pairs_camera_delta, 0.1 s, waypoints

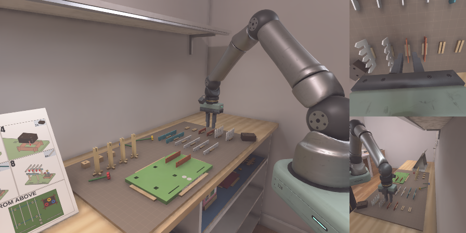R 187 46 1094, 0 96 27, -78 -17 60, 22. Base. Camera 1202, 0 -96 -27

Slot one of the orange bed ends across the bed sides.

position x=+0 y=+4 z=+1 | base forward=+0 left=+0 turn_left=+0.0
